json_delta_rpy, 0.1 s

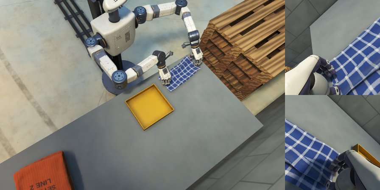R 535 58 833, -5 0 -100, 99 -15 -5, 29, tips 15 25 124, 21 69 125, 4 69 125, -12 70 121, -27 72 109. L 575 344 833, -5 1 -100, -99 14 5, 29, tips 15 -25 124, 21 -69 125, 4 -69 125, -12 -70 121, -27 -72 109. Base. Camera 881 -526 2006, -28 29 -91, 68 73 2

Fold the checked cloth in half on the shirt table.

{"right": {"position": {"x": 2.5, "y": 0.1, "z": -0.5}, "rotation": {"roll": 0.0, "pitch": -0.3, "yaw": 0.0}, "grip": 0.31}, "left": {"position": {"x": 2.8, "y": -0.2, "z": -0.8}, "rotation": {"roll": -0.1, "pitch": -0.4, "yaw": 0.0}, "grip": 0.31}}
